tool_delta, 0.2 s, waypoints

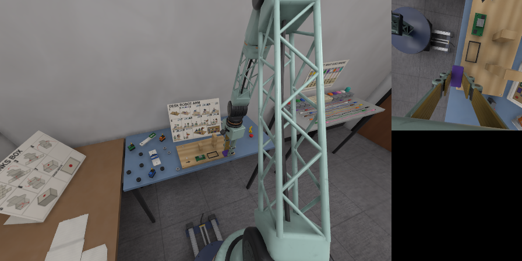R 222 738 630, 2 100 1, -35 0 94, 36. Base. Camera 826, 0 66 75, 100 0 0

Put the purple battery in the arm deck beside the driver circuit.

R556527497500502502490 B500500500
